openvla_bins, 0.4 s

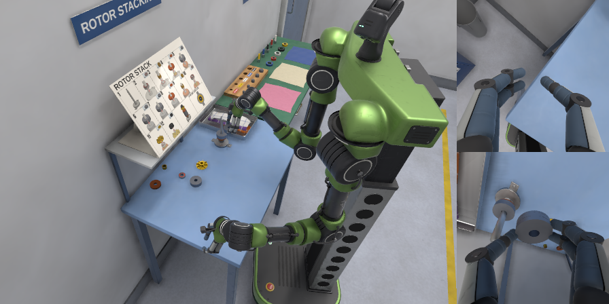R 5 -126 1525, -35 73 59, 20 68 -71, 48, tips 0 -32 144, 12 35 146, -12 33 146. L -79 343 1143, -49 59 64, -13 -78 62, 24, tips 0 21 146, 12 -20 147, -12 -20 146. Base. Camera 1153, 2 -71 -70

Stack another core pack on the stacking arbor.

122 95 133 128 113 113 68 128 128 128 128 128 128 128 128 128 128 128 128 128 128 128 49 128 128 128 128 128 128 128 128 128 128 128 128
